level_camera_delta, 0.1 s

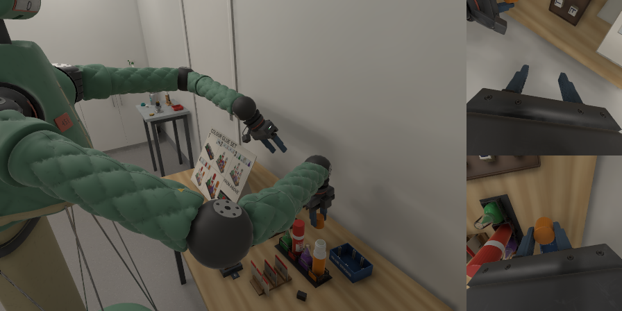R 255 654 792, 10 100 3, 84 -9 53, 36. L 141 468 993, 58 81 -2, -49 37 79, 60. Base. Camera 756, -3 44 90, 100 7 0

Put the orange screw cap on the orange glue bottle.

R493470462496454497498 L500500499 B500500500
